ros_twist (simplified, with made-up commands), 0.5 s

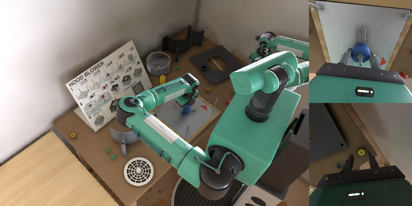R 179 -640 51, 0 -1 -100, -64 -77 1, 44. L 382 -163 45, 0 0 -100, -31 -95 0, 55. Base. Camera 52 632 1277, 32 -48 -81, -83 -55 0

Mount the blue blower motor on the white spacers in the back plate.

right_twist: {linear: {x: 0.000, y: 0.000, z: 0.000}, angular: {x: 0.00, y: 0.00, z: 0.00}}
right_gripper: {position: 0.044}
left_twist: {linear: {x: -0.002, y: 0.001, z: -0.016}, angular: {x: 0.00, y: 0.00, z: 0.00}}
left_gripper: {position: 0.065}
cmd_vel: {linear: {x: 0.000, y: 0.000}, angular: {z: 0.000}}
